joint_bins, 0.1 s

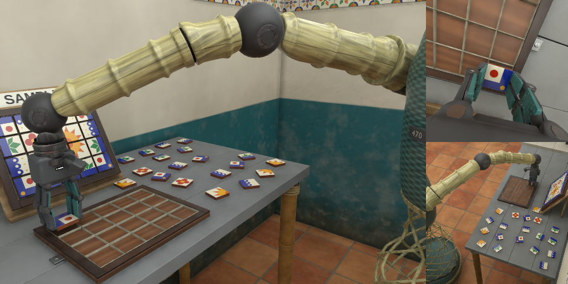R joints 107 -17 -12 42 17 -66 50, 1008 -25 49, 0 -1 -100, 70 72 -1, 49. Torso joints 621. Base. Camera 722 671 410, -8 -96 -28, -100 9 -1

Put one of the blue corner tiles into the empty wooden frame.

127 128 128 128 128 129 128 95 128 128 128 128
